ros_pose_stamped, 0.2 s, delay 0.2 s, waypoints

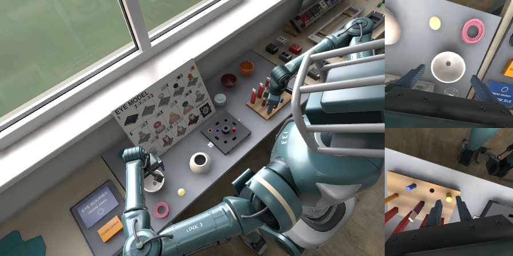R 329 -214 66, -1 1 -100, -51 86 1, 34. L 412 410 90, 0 0 -100, -2 100 0, 110. Base. Camera 15 417 970, 45 -27 -85, -63 -77 -9
right_pose: {position: {x: 0.3294, y: -0.2143, z: 0.0663}, orientation: {x: 0.266, y: -0.964, z: -0.006, w: 0.003}}
right_gripper: {position: 0.0335}
left_pose: {position: {x: 0.4119, y: 0.4104, z: 0.0900}, orientation: {x: -0.009, y: 1.000, z: 0.000, w: 0.001}}
left_gripper: {position: 0.1100}
base: {forward: 0.0000, left: 0.0000, turn_left: 0.000}

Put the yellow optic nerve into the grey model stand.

right_pose: {position: {x: 0.3294, y: -0.2143, z: 0.0443}, orientation: {x: 0.266, y: -0.964, z: -0.006, w: 0.004}}
left_pose: {position: {x: 0.4112, y: 0.4096, z: 0.0905}, orientation: {x: -0.009, y: 1.000, z: 0.000, w: 0.001}}
base: {forward: 0.0005, left: -0.0002, turn_left: 0.001}
